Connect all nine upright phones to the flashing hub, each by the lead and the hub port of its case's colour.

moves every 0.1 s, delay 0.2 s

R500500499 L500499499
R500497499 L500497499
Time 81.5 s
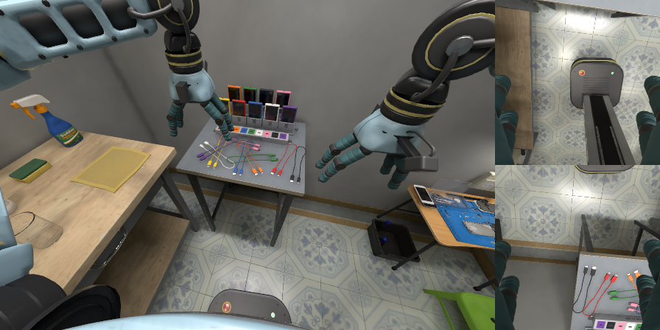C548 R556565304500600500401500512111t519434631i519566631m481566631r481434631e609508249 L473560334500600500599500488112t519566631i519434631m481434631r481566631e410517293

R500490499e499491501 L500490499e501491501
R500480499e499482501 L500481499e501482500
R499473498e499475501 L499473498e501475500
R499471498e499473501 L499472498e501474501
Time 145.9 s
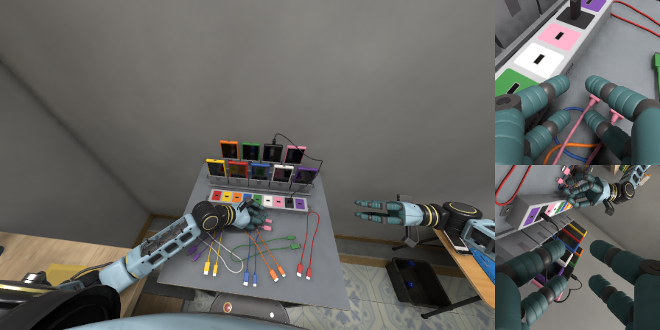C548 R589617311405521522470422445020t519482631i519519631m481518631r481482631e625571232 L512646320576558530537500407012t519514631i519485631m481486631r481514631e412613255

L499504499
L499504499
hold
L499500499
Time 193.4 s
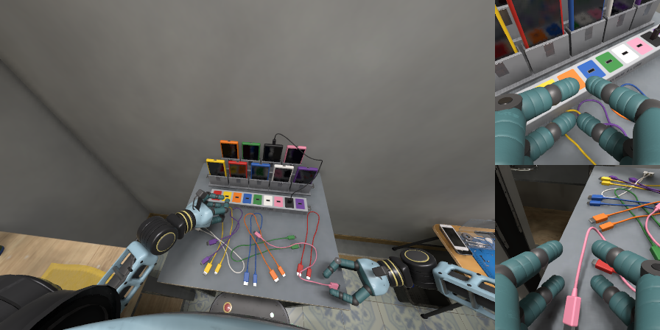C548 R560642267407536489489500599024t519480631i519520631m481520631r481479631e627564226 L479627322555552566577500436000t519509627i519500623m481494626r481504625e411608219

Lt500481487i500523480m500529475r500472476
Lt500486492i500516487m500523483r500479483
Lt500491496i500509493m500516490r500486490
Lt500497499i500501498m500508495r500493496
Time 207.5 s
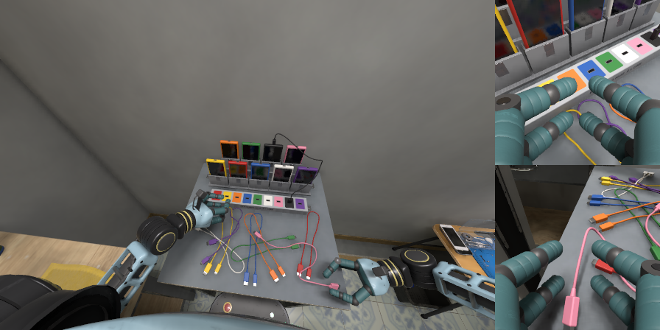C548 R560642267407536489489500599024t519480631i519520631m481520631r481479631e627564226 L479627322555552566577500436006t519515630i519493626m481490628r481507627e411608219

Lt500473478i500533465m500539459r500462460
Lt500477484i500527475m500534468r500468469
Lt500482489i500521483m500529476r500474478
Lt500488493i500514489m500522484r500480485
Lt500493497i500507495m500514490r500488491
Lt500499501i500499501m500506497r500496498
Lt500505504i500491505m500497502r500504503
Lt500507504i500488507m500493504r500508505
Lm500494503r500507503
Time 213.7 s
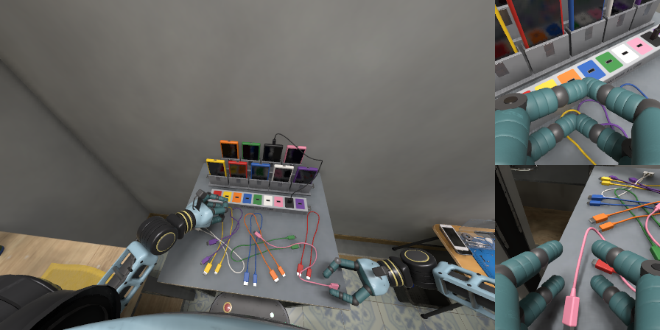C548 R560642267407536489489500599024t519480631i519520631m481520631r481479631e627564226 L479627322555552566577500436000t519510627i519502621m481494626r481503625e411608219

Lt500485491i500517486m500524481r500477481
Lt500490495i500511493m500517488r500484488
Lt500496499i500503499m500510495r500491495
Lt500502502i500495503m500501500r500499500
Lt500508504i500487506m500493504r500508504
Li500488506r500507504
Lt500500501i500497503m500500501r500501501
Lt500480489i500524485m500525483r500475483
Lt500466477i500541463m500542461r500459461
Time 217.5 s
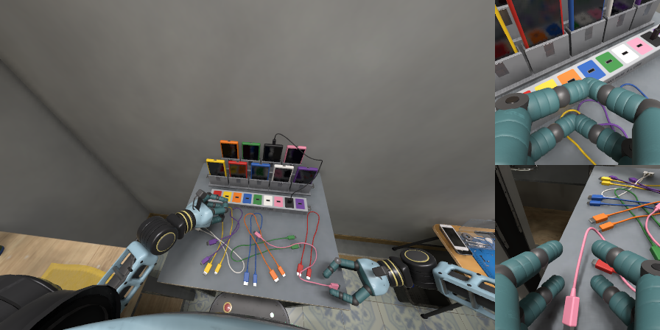C548 R560642267407536489489500599024t519480631i519520631m481520631r481479631e627564226 L479627322555552566577500436000t519511627i519502621m481493626r481503624e411608219

Lt500499500i500499500m500507496r500495497
Lt500504503i500492504m500498501r500503502
Lt500507504i500488506m500493504r500508504
Lr500507504
Lt500493497i500508497m500511495r500490496
Lt500474484i500532476m500534474r500467475
Lt500464471i500543454m500545452r500456453
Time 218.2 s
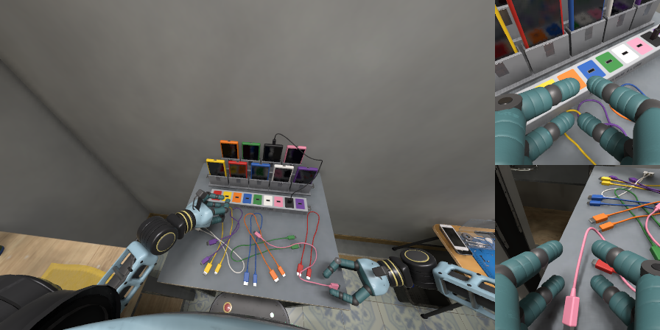C548 R560642267407536489489500599024t519480631i519520631m481520631r481479631e627564226 L479627322555552566577500436009t519517631i519492627m481488629r481510628e411608219

Lt500472477i500535462m500539458r500462458
Lt500477483i500528473m500534467r500467467
Lt500482489i500521482m500529476r500473476
Lt500487493i500515489m500523484r500479484
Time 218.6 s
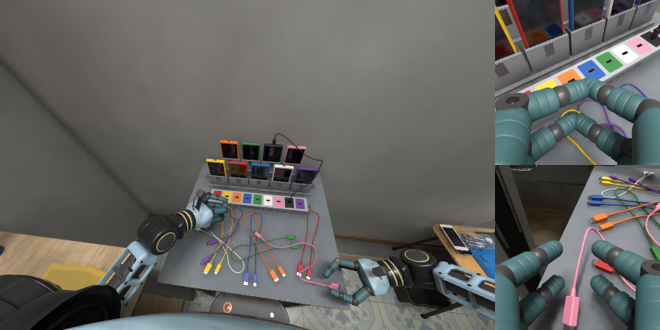C548 R560642267407536489489500599024t519480631i519520631m481520631r481479631e627564226 L479627322555552566577500436000t519511627i519501621m481494626r481504625e411608219

Lt500492496i500507494m500515490r500487490
Lt500498500i500499500m500507496r500495496
Lt500504503i500492504m500498501r500503501
Lt500508504i500488506m500493503r500507504
hold
Lt500493497i500508497m500511495r500489495
Lt500474485i500532477m500533476r500467475
Lt500463472i500543455m500544454r500456453
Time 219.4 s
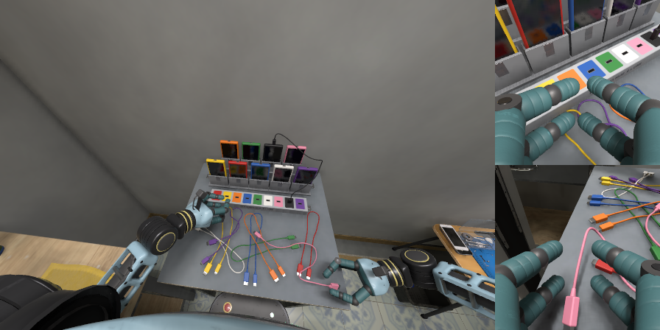C548 R560642267407536489489500599024t519480631i519520631m481520631r481479631e627564226 L479627322555552566577500436010t519517631i519491626m481488628r481510628e411608219

Lt500472478i500535463m500539459r500462459
Lt500477484i500528474m500534468r500467468
Lt500482488i500521482m500528476r500473476
Lt500487493i500514489m500522484r500479484
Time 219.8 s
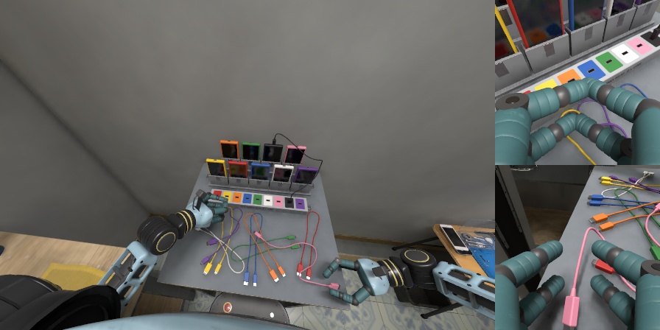C548 R560642267407536489489500599024t519480631i519520631m481520631r481479631e627564226 L479627322555552566577500436000t519510627i519501622m481493626r481504625e411608219

Lt500493497i500507495m500514491r500487491
Lt500499500i500499500m500506497r500495497
Lt500505503i500491504m500497501r500504501
Lt500508504i500488506m500493504r500507504
Lm500494503
Lt500494497i500507497m500509496r500491496
Lt500475485i500531477m500532476r500468476
Lt500464473i500543456m500544455r500457454
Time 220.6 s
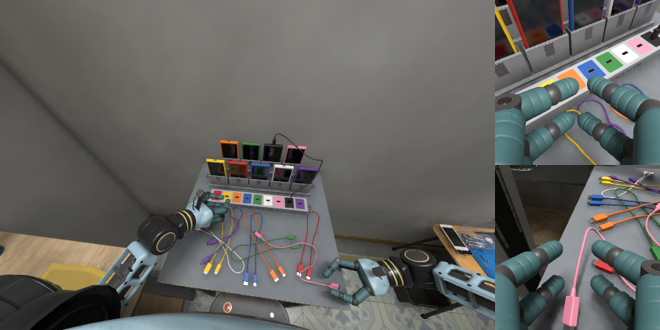C548 R560642267407536489489500599024t519480631i519520631m481520631r481479631e627564226 L479627322555552566577500436010t519518631i519491627m481488629r481510629e411608219

Lt500471477i500536462
Lt500476483i500528473m500535467r500466466
Lt500481488i500522481m500529475r500472475
Lt500487492i500516488m500523483r500478483
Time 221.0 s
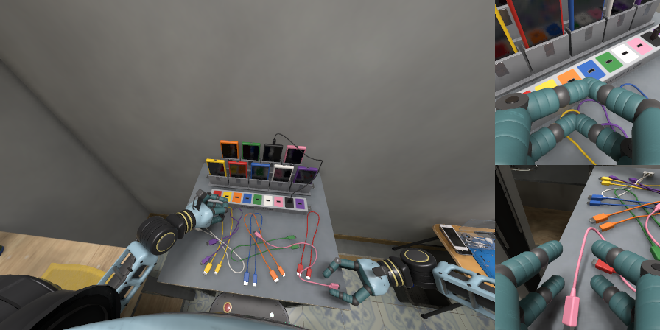C548 R560642267407536489489500599024t519480631i519520631m481520631r481479631e627564226 L479627322555552566577500436000t519511627i519502621m481494626r481504625e411608219

Lt500492496i500509494m500516490r500485490
Lt500498500i500501500m500507496r500494496
Lt500504503i500492504m500499501r500502501
Lt500507504i500487506m500493503r500507503
hold
Lt500493497i500508497m500509495r500491495
Lt500474484i500532476m500532475r500468475
Lt500464471i500544454m500544453r500457453
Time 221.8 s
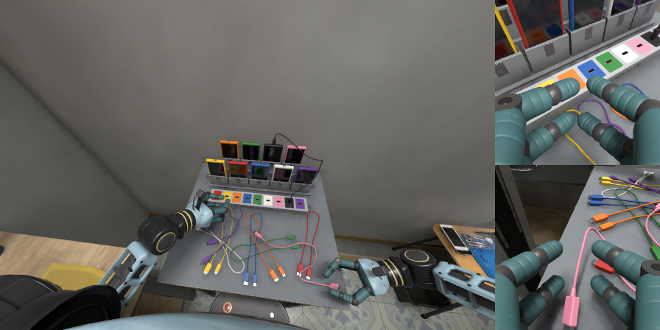C548 R560642267407536489489500599024t519480631i519520631m481520631r481479631e627564226 L479627322555552566577500436010t519517631i519491627m481488628r481509628e411608219

Lt500472477i500535462m500538459r500463459
Lt500477483i500528473m500533468r500468468
Lt500482489i500521482m500528477r500474477
Lt500487493i500515489m500521485r500480485
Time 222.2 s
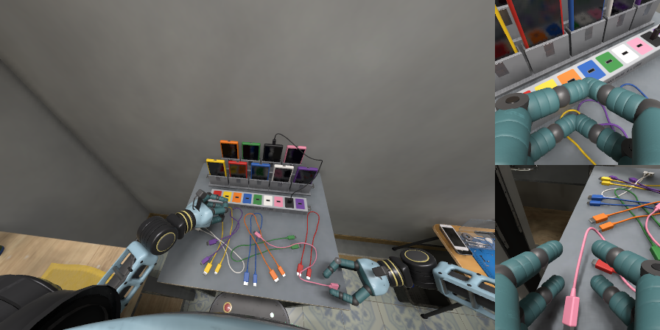C548 R560642267407536489489500599024t519480631i519520631m481520631r481479631e627564226 L479627322555552566577500436000t519511627i519501622m481493625r481504625e411608219

Lt500492497i500507495m500514491r500487492
Lt500498500i500499500m500506497r500494497
Lt500504503i500492504m500498502r500503502
Lt500507504i500488506m500493504r500508504
hold
Lt500491496i500510495m500513493r500487493
Lt500473483i500533474m500535473r500465473
Lt500464471i500543454m500544453r500456453
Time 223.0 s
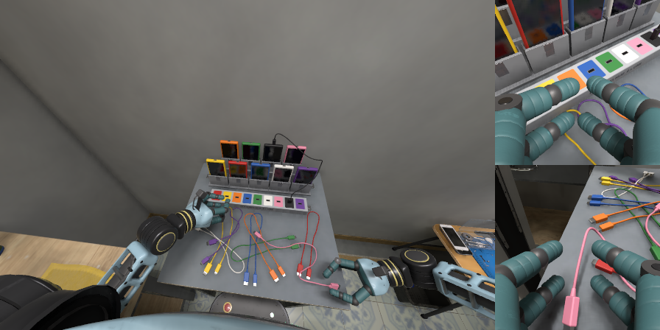C548 R560642267407536489489500599024t519480631i519520631m481520631r481479631e627564226 L479627322555552566577500436009t519517631i519491627m481488629r481510628e411608219

Lt500473479i500533466m500538462r500463462
Lt500479485i500526476m500533470r500469471
Lt500484490i500519484m500527478r500475479
Lt500489494i500512491m500520486r500482486
Lt500495498i500505497m500512493r500490493
Lt500501501i500497502m500504498r500498499
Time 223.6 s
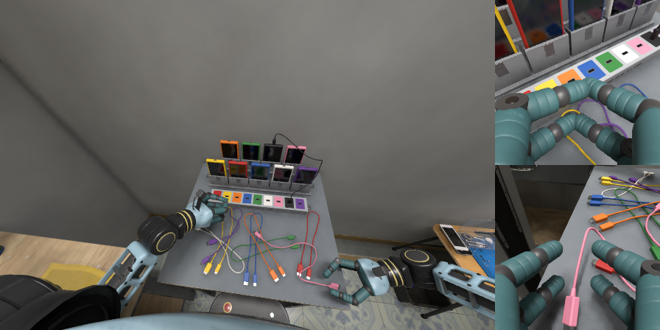C548 R560642267407536489489500599024t519480631i519520631m481520631r481479631e627564226 L479627322555552566577500436000t519511627i519501621m481493626r481504625e411608219

Lt500507504i500489506m500495503r500506503
Lt500507504i500488506m500493503r500507504
hold
Lt500485492i500518488m500521487r500480487
Lt500469479i500538467m500540466r500461465
Lt500465472i500542455m500543454r500458453
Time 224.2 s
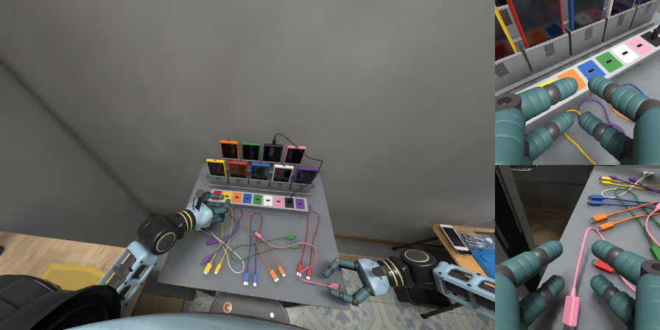C548 R560642267407536489489500599024t519480631i519520631m481520631r481479631e627564226 L479627322555552566577500436010t519517631i519491627m481488629r481510628e411608219

Lt500474480i500532468m500537462r500463462
Lt500479486i500525478m500532471r500469471
Lt500484490i500519485m500527479r500475479
Lt500489495i500512492m500520487r500482487
Lt500495498i500505497m500512493r500489493
Lt500501502i500496502m500503499r500498499
Lt500507504i500489506m500494503r500506503
Lt500507504i500488507m500493504r500507504
